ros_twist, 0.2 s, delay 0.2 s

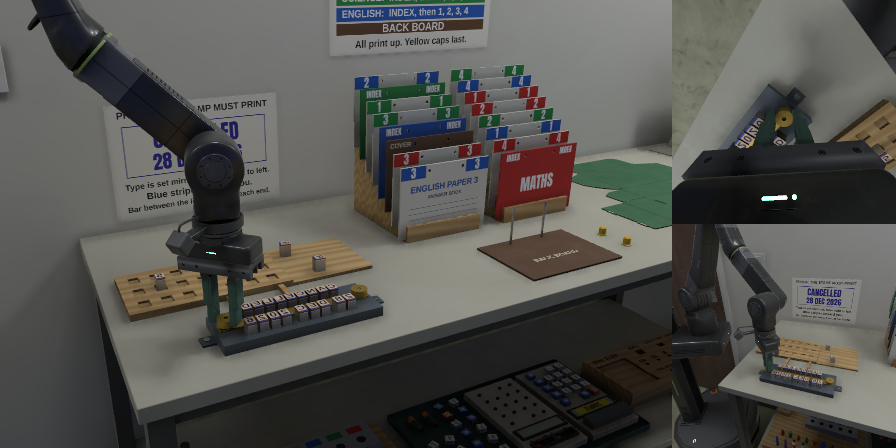R 409 -357 891, 0 0 -100, -37 93 0, 24. Base. Camera -111 -1001 1343, 72 60 -36, 64 -77 0

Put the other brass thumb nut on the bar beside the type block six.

twist: {linear: {x: -0.002, y: -0.002, z: 0.004}, angular: {x: -0.01, y: 0.01, z: -1.53}}
gripper: {position: 0.000}
cmd_vel: {linear: {x: 0.000, y: 0.000}, angular: {z: 0.00}}
